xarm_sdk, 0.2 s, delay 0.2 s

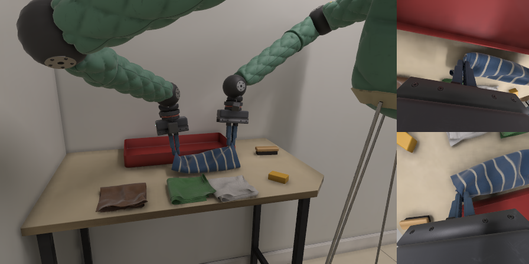R 624 -39 89, -12 18 -98, 47 87 10, 7. L 724 145 69, -12 -6 -99, -46 -88 11, 4. Base. Camera -55 697 417, 73 -62 -28, -65 -76 0
right.set_servo_cartesian([624.0, -39.3, 89.4, 174.1, -10.8, 152.6])
right.set_gripper_position(52)
left.set_servo_cartesian([723.8, 144.8, 69.0, 173.9, 4.8, -28.1])
left.set_gripper_position(32)
base.move(0.0, 0.0, 0.0)

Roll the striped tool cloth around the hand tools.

right.set_servo_cartesian([636.0, -46.0, 79.3, 173.8, -6.1, 152.7])
right.set_gripper_position(54)
left.set_servo_cartesian([735.0, 138.8, 54.0, 174.2, 2.6, -28.0])
left.set_gripper_position(0)
